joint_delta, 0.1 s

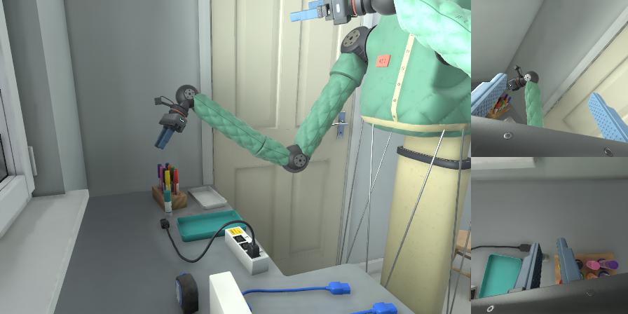R joints 31 -3 12 96 12 -93 158, 923 -277 250, 57 23 -79, 28 -96 -8, 22. L joints 49 51 -31 144 61 -43 -132, 579 78 659, 52 -85 -7, -78 -51 36, 110. Torso joints 836. Camera 1083 837 503, -36 -89 -26, -93 38 0

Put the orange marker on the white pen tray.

R499488538516411435488500 L500499499500499499500500
